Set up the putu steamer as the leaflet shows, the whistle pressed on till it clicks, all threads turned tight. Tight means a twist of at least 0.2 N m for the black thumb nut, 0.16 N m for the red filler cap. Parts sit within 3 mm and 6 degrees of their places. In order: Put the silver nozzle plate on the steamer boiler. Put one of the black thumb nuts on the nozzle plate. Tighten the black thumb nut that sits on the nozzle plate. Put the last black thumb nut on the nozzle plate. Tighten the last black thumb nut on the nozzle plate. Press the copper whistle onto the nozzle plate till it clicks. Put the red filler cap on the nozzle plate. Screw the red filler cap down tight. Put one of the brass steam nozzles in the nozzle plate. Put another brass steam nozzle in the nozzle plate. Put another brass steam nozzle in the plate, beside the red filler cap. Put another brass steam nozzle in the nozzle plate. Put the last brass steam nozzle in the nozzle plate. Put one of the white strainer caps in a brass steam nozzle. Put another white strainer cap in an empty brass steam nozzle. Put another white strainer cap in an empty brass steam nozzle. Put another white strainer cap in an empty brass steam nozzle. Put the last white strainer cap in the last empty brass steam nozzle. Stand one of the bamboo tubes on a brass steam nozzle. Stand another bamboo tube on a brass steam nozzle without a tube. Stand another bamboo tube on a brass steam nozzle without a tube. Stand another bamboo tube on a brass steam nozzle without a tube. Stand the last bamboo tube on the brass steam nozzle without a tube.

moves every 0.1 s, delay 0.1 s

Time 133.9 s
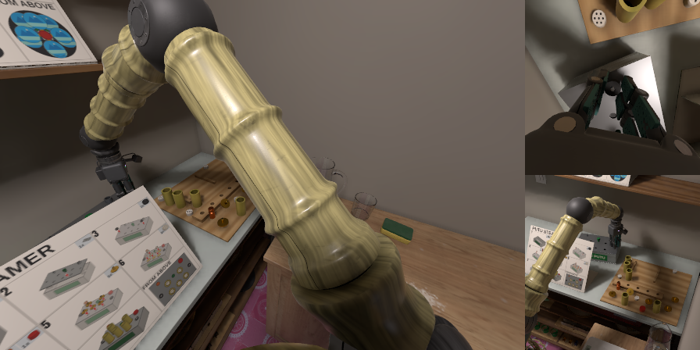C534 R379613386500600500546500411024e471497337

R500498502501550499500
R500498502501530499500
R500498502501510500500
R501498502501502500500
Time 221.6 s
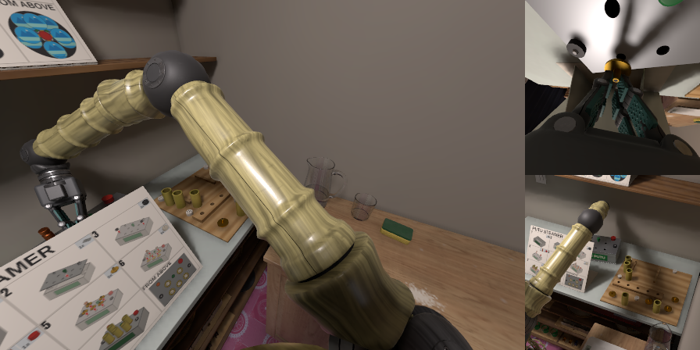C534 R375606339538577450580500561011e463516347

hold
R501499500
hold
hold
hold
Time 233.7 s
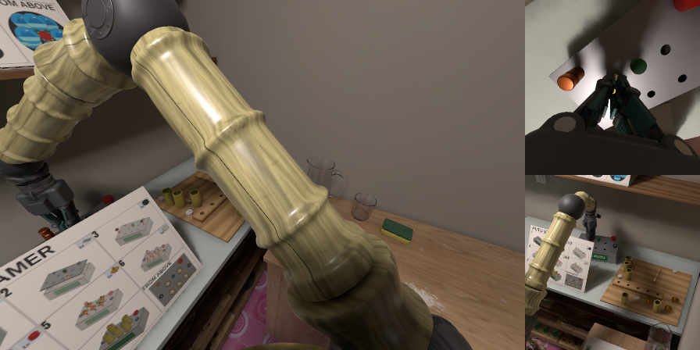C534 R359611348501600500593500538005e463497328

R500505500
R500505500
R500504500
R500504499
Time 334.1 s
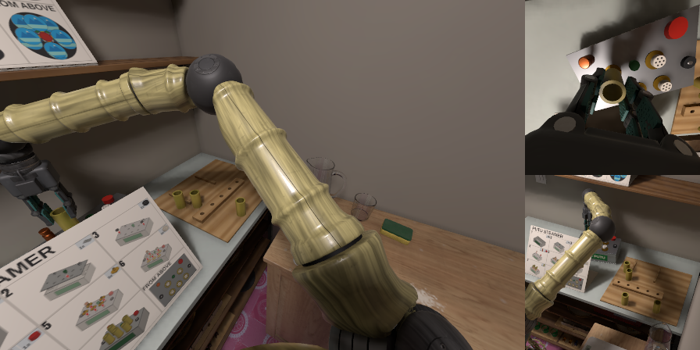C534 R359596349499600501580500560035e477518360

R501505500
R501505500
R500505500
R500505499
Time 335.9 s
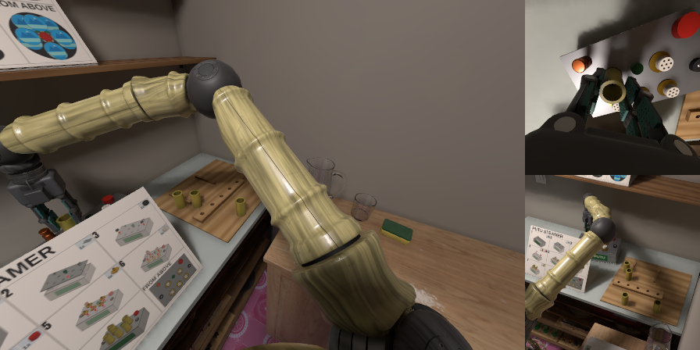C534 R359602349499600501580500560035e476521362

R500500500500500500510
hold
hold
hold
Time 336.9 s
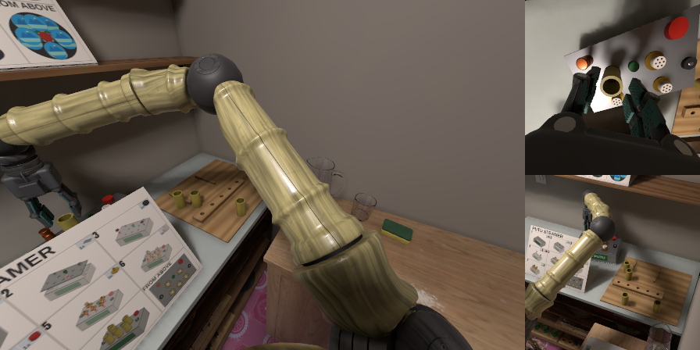C534 R360596349499600501580500561054e477518361

R529495528500495500500e530499518
R536503534500494499500e535503522
R538507535500494499500e537505522
R538508536500493500500e538506521
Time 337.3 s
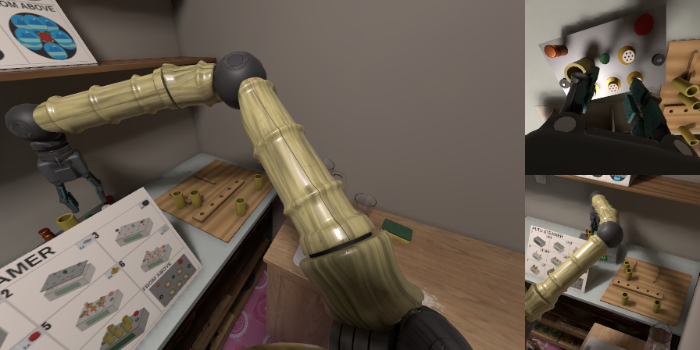C534 R375595364499600501574500567053e494518370

R539508536499493500500e538507520
R539507536499493499500e538507518
R538507535500492499500e536508516
R537508536500492499500e536509515
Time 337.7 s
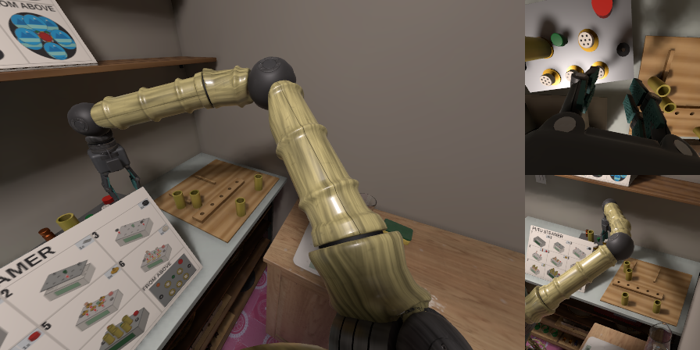C534 R392598380499600500566500575053e511521378

R538508536500493499500e536510514
R538509536500494499500e536510512
R536513534500494500500e534512511
R532519530500494500500e529514510
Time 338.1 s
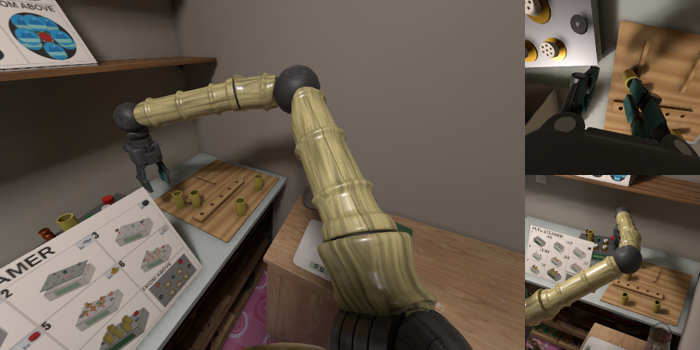C534 R409603396499600500557500582053e527526384

R522525520e517514508
R510527509500499499500e506512506
R502517502
R500506500
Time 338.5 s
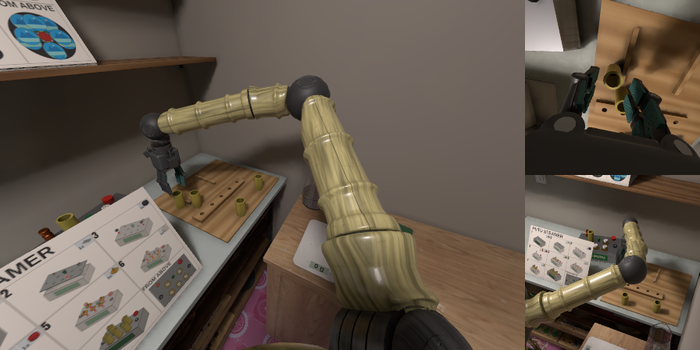C534 R415613401500600499555501584053e531531387

R500499499501500500500
hold
hold
hold
hold
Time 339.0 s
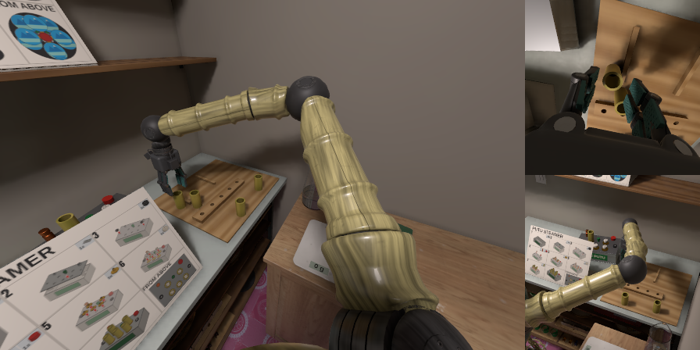C534 R415613401500600500555500584053e531531387

R500512500
R500525500
R500527500e498513505
R500520499
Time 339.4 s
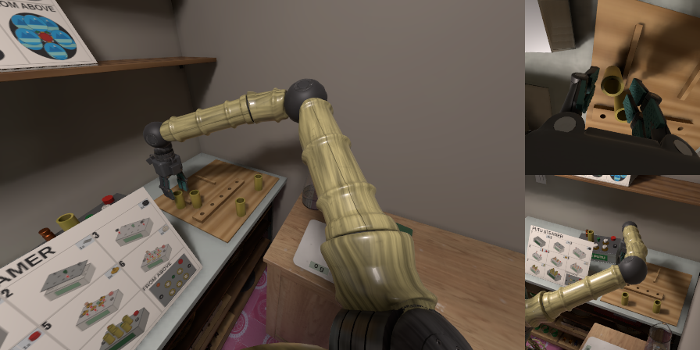C534 R415620402500600500555500584053e530532387

R500510499
R500503499
hold
R500500500500500500460
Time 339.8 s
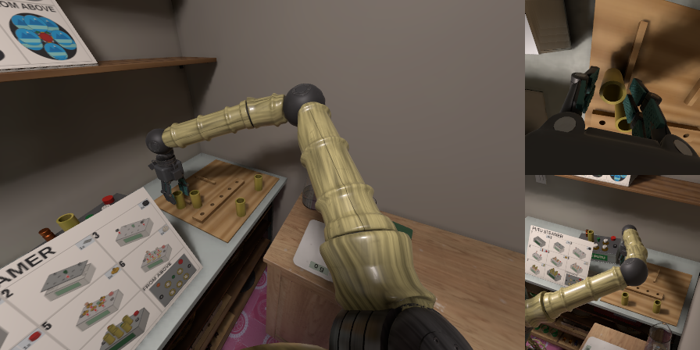C534 R415624401500600500555500584053e530535389

R500500500500500500460
R500499500500500500460
R500499499500500500463
hold
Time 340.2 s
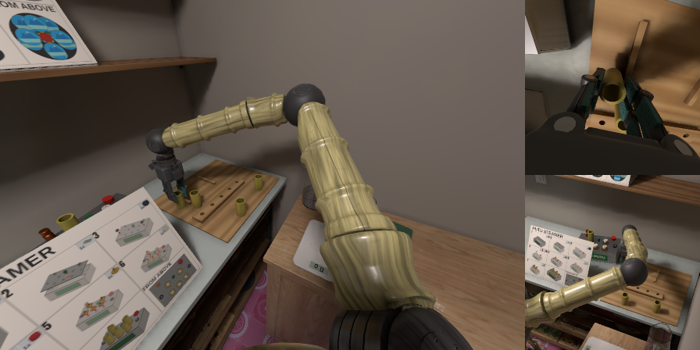C534 R415624401500600500555500584035e530535389

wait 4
R500490500
R500480500
R499472499e503490496
R496470496e501490496
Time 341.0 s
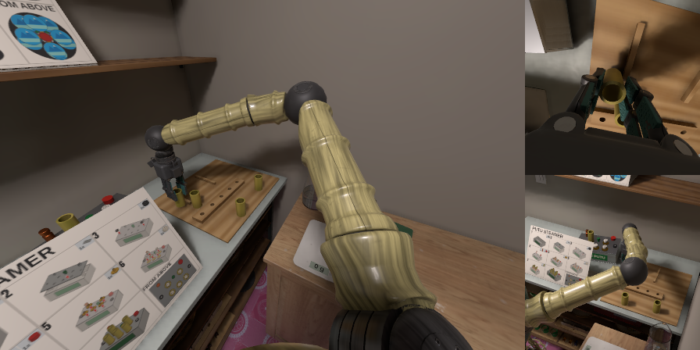C534 R416618401500600500555500584035e531532387

R489470485500502500500e494485493
R482470474500505500500e486482491
R476472465500506499500e480482489
R474474462500506499500e477482488
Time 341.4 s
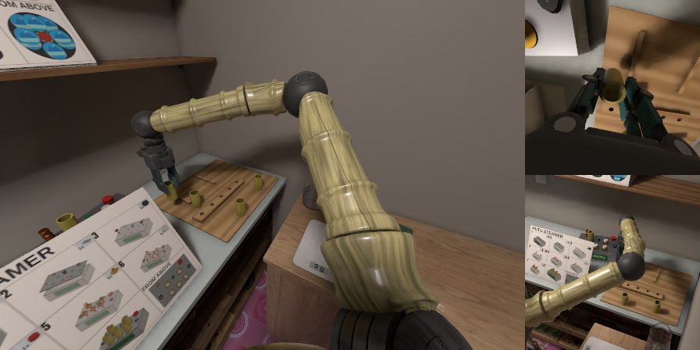C534 R410605393500600500559500581035e526525384

R474478462500507500500e476483487
R473479462499507500500e475483486
R472481460499507500500e473484485
R471485459500508500500e472486485
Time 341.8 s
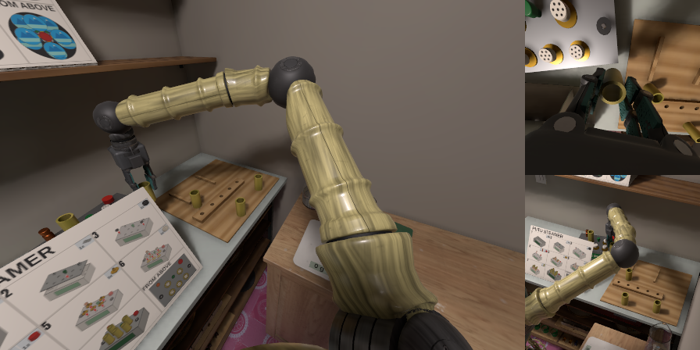C534 R400596379500600500566500575035e517519379

R471490458500508500500e471488484
R471492459500507500500e470489483
R471495458500506501500e469491483
R472499459500506501500e470493483
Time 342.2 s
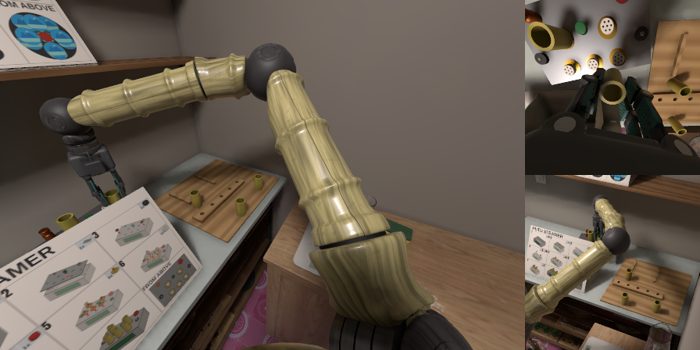C534 R385591358501600500575499566035e500512370

R475503463500505500500e471496484
R479506469499504500500e475499487
R486509479e483501492
R493511489500501501500e491503497
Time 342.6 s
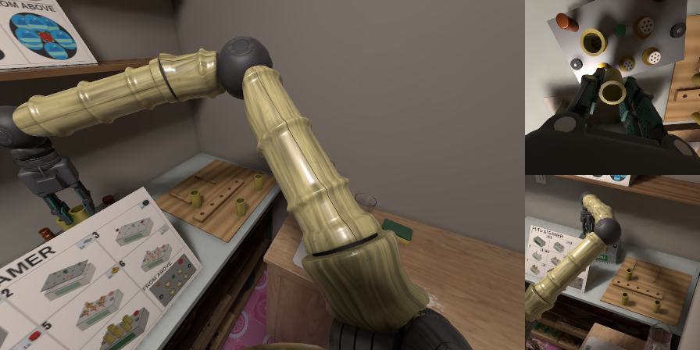C534 R376592344501600500579499561035e491511364

R498508496
hold
hold
hold
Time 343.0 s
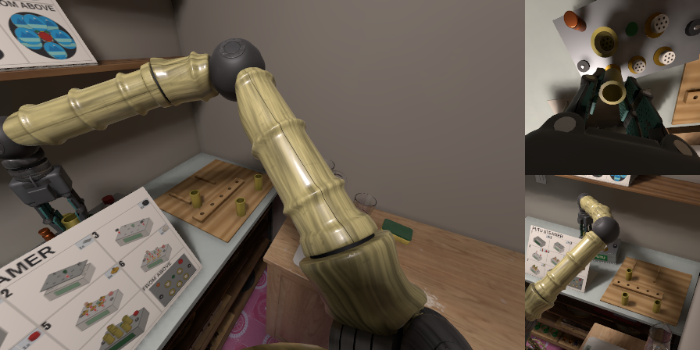C534 R374595341500600500580500560035e489512364

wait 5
R500501500
R500503500
R500505500
R500505500
R500505500
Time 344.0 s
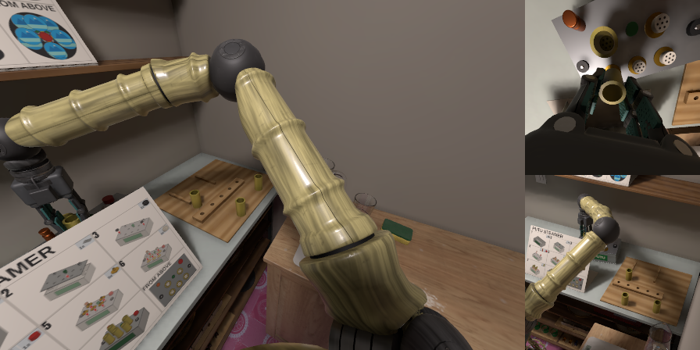C534 R374597342500600500580500561035e488512364

R499505499
R499505499
R500505500
R500505500
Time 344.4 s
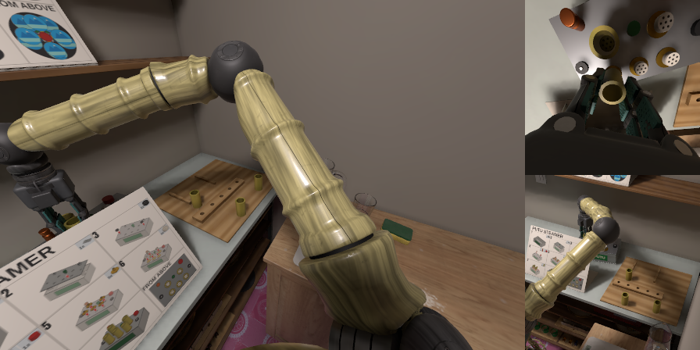C534 R374599341500600500580500561035e488513364

R500505500
R500505499
R500505499e499505503
R500504500
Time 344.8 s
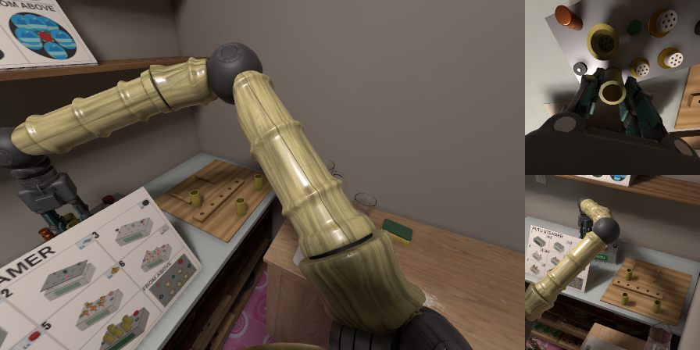C534 R374602341500600500580500561035e487514365

R500505500
R500504500
hold
hold
